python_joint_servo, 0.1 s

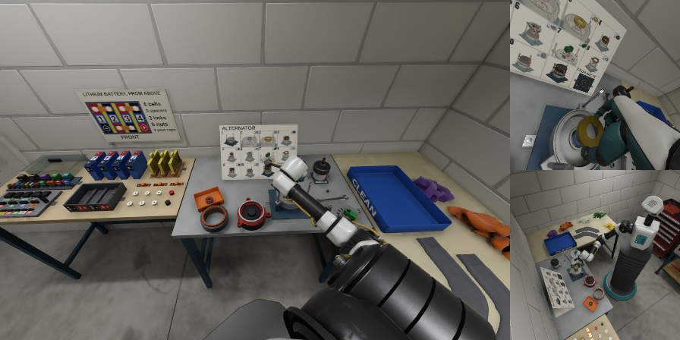R joints 3 41 98 8 -82 65, 420 -532 128, 0 0 -100, 50 -87 0, 36, tips 15 12 125, 16 80 125, 6 45 63, -10 42 56, -22 42 51. Torso joints 443. Base. Head -37 41. Camera 57 -57 733, 60 -45 -66, -60 -80 0
arm.servo_j([0.052, 0.722, 1.703, 0.145, -1.440, 1.133])
arm.gripper.move(0.036)
arm.move_thumb(0.015, 0.012, 0.125)
arm.move_index(0.016, 0.080, 0.125)
arm.move_middle(0.006, 0.045, 0.063)
arm.move_ring(-0.010, 0.042, 0.056)
arm.move_little(-0.022, 0.042, 0.051)
torso.move(0.443)
base.move(0.000, 0.000, 0.000)
head.move(-0.647, 0.722)

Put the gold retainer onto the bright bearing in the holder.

arm.servo_j([0.026, 0.681, 1.634, 0.102, -1.355, 1.143])
arm.gripper.move(0.020)
arm.move_thumb(0.016, 0.030, 0.123)
arm.move_index(0.017, 0.062, 0.123)
arm.move_ring(-0.010, 0.042, 0.057)
arm.move_little(-0.021, 0.041, 0.051)
